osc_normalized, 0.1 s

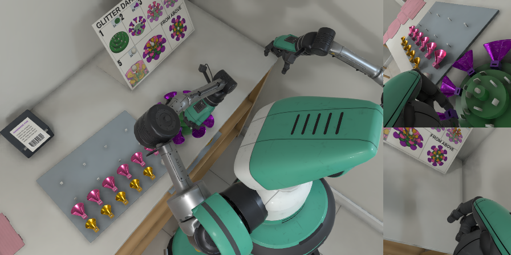R 388 -331 1031, -1 -1 -100, 100 -1 -1, 52, tips 15 1 125, 15 92 126, 6 43 74, -10 40 66, -22 39 59. L 418 -12 862, -7 0 -100, -7 -100 0, 2, tips 15 -34 125, 16 -58 126, 7 -45 63, -10 -42 56, -22 -42 51. Camera 27 384 1938, 31 -32 -89, -59 -80 8

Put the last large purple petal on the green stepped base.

[0.000, 0.000, 0.000, 0.000, 0.000, 0.000, -0.08, 0.000, 0.000, 0.000, 0.000, 0.000, 0.000, 0.000, 0.000, 0.000, 0.000, 0.000, 0.000, 0.000, 0.000, 0.000, 0.001, -0.002, -0.018, 0.000, 0.000, 0.000, 1.00, 0.000, 0.000, 0.000, 0.000, 0.000, 0.000, 0.000, 0.000, 0.000, 0.000, 0.000, 0.000, 0.000, 0.000, 0.000]
